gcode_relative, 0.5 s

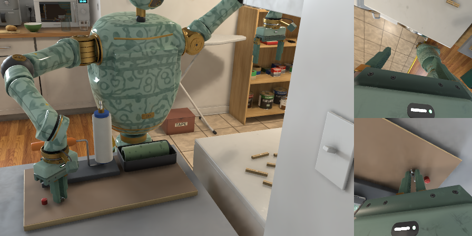R 547 -461 34, 0 -1 -100, 46 -89 1, 13. L 411 389 305, 0 0 -100, 0 -100 0, 110. Base. Camera 1393 -608 635, -78 48 -40, 51 86 4

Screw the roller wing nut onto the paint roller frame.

T1 G91 G1 X-8.0 Y11.0 Z86.2 A-0.1 B-0.2 C5.6 S0.0
